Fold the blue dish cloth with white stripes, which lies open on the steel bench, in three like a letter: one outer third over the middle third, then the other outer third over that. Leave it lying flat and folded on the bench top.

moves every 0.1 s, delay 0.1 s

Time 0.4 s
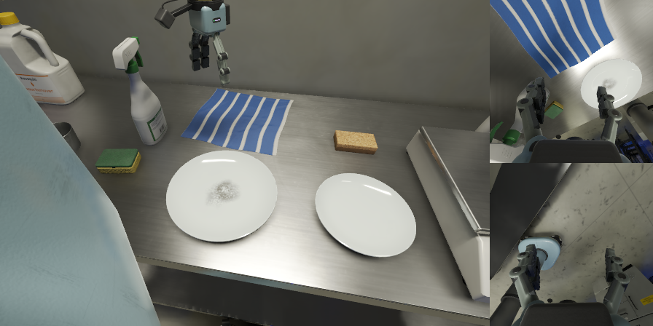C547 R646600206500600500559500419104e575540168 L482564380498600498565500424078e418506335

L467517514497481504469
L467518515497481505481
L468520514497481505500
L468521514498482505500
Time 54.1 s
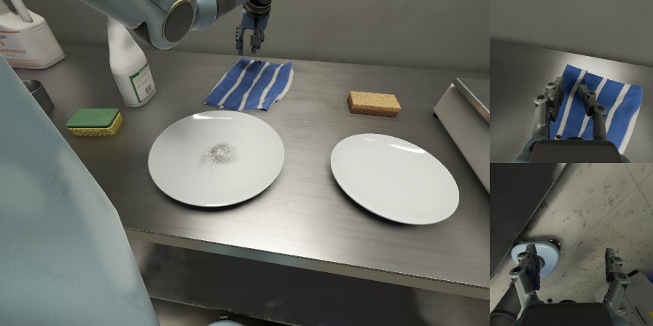C547 R646600205500600500559500419104e575541168 L504570433484586548599516505027e472519337

L495510503508486501500
L498512501505491500500
L499515500503496500500
L499518499
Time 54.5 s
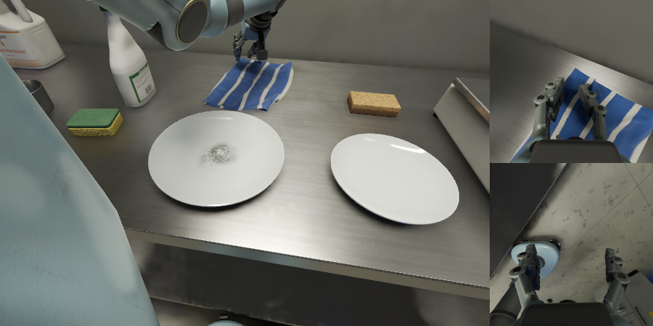C547 R646600205500600500559500419104e575541168 L501575435474581553596515525027e477519336

L500516499500500500512
L502509500500501498500
L504505500500502497522
L505505500500503497500
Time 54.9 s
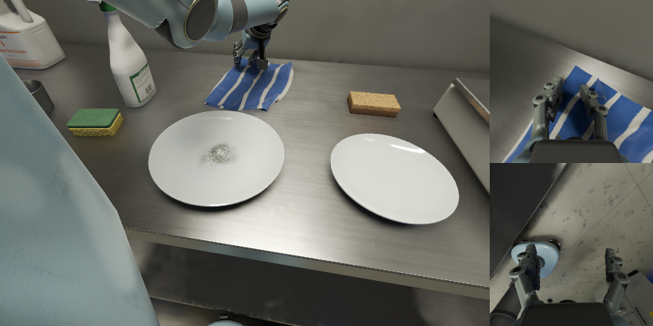C547 R646600206500600500559500419104e575541168 L502580435474580553596514526037e479518336

L506504501500503496515
L508503500500503496500
L507503501500502497513
L508504501500502498500
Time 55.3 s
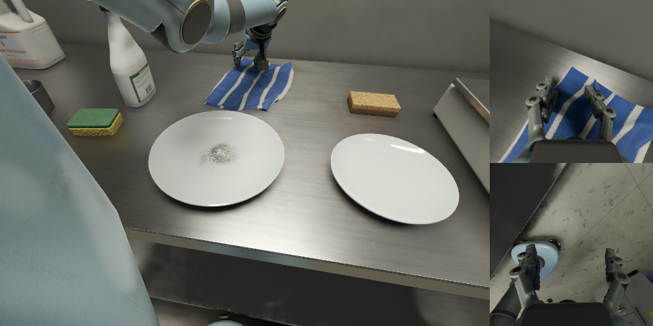C547 R646600206500600500559500419104e575541168 L504580435479581555597510522058e478520335

L507504501500501498514
L508504500500501498500
L507504500500501498500
L506504500
